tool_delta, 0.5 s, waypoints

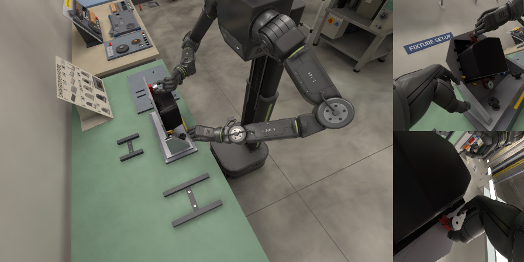R -227 527 612, -92 -17 -35, 36 -4 -93, 23, tips 12 15 104, 12 64 106, 6 38 57, -9 34 51, -18 34 45. L -81 654 440, -58 76 30, 79 61 -1, 28, tips 12 -11 104, 13 -67 105, 6 -37 63, -8 -34 55, -18 -33 50. Base. Camera 1701, -9 82 57, 99 11 0

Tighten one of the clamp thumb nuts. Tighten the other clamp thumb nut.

R498497499495516466499t500500500i500500500m500499505r500500504l500499502 L543490515499470537498t500499500i499500500m500501500r500500501l501500500 B500500500
